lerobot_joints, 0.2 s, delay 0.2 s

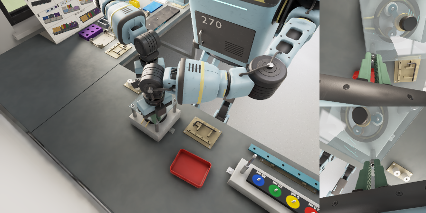R joints 114 35 -103 112 -91 79 33, 431 -129 139, 0 0 -100, 71 -71 0, 8. L joints 103 4 -87 65 83 -89 -48, 553 -11 137, 0 0 -100, -95 32 0, 9. Torso joints 456. Base. Camera 872 272 781, -46 -38 -80, -60 80 -3
{"right_j1.pos": 114.1, "right_j2.pos": 34.7, "right_j3.pos": -102.8, "right_j4.pos": 112.4, "right_j5.pos": -91.1, "right_j6.pos": 78.9, "right_j7.pos": 32.6, "right_grip.pos": 8, "left_j1.pos": 103.2, "left_j2.pos": 3.6, "left_j3.pos": -86.9, "left_j4.pos": 64.6, "left_j5.pos": 82.6, "left_j6.pos": -89.2, "left_j7.pos": -47.9, "left_grip.pos": 8, "t1.pos": 456.2, "forward.pos": 0.0, "left.pos": 0.0, "turn_left.pos": 0.0}

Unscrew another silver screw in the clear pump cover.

{"right_j1.pos": 114.6, "right_j2.pos": 34.6, "right_j3.pos": -103.3, "right_j4.pos": 112.5, "right_j5.pos": -91.1, "right_j6.pos": 78.3, "right_j7.pos": -19.7, "right_grip.pos": 0, "left_j1.pos": 101.7, "left_j2.pos": 3.5, "left_j3.pos": -84.4, "left_j4.pos": 64.4, "left_j5.pos": 80.2, "left_j6.pos": -90.9, "left_j7.pos": 4.2, "left_grip.pos": 0, "t1.pos": 456.2, "forward.pos": 0.1, "left.pos": 0.0, "turn_left.pos": 0.0}
